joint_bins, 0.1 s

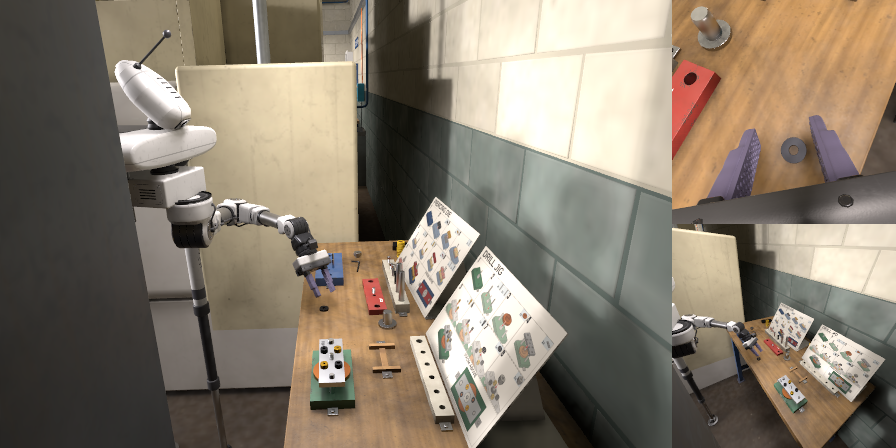R joints -105 83 94 139 96 52 2, 618 95 68, 52 -38 -76, -59 -81 0, 46. Torso joints 634. Camera 1011 -1083 699, -27 91 -32, 96 28 -3

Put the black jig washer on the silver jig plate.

126 126 133 128 132 126 129 106 128
